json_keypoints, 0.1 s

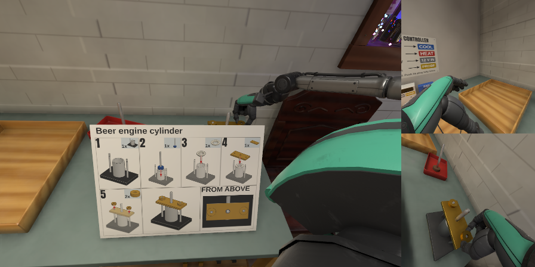R 404 -545 143, -1 0 -100, 100 -1 -1, 11, tips 15 29 124, 15 65 125, 7 45 62, -10 43 56, -22 42 51. L 485 249 204, 61 -41 -67, -78 -48 -41, 96, tips 15 12 123, 21 -106 124, 4 -106 125, -13 -107 122, -28 -104 102. Base. Head -41 37. Camera 107 -57 555, 54 -53 -66, -65 -75 6
{"right": {"points": [405.0, -545.5, 263.0, 388.1, -545.4, 143.2, 419.3, -545.6, 142.8], "thumb": [14.7, 29.2, 123.7], "index": [15.1, 65.5, 125.2], "middle": [6.9, 45.5, 62.5], "ring": [-10.4, 42.5, 55.9], "little": [-22.0, 41.7, 50.7]}, "left": {"points": [411.4, 298.7, 284.5, 440.0, 221.3, 179.9, 529.9, 276.8, 227.7], "thumb": [15.0, 12.0, 123.1], "index": [21.1, -105.6, 124.2], "middle": [4.0, -106.2, 125.3], "ring": [-12.6, -106.9, 121.5], "little": [-28.1, -104.4, 102.2]}, "base": [0.0, 0.0, 0.000], "head": [-0.717, 0.644]}

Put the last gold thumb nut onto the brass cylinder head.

{"right": {"points": [404.7, -545.3, 262.9, 388.0, -544.9, 143.1, 418.5, -545.1, 142.8], "thumb": [14.8, 28.1, 123.7], "index": [15.1, 66.5, 125.2], "middle": [6.9, 45.6, 62.5], "ring": [-10.6, 42.7, 55.7], "little": [-21.6, 41.7, 50.6]}, "left": {"points": [411.3, 298.7, 284.6, 439.9, 221.3, 180.0, 529.9, 276.8, 227.8]}, "base": [-0.1, 0.0, 0.000]}
